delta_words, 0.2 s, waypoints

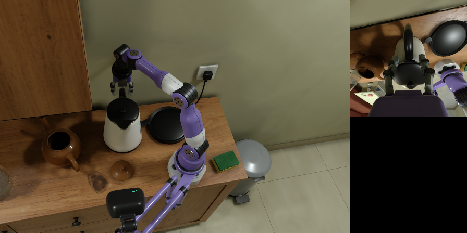R -66 952 716, 0 100 0, 99 0 11, 48. Camera 1165, 12 83 54, 99 -14 0

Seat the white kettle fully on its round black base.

R right 1 down 15 near 1
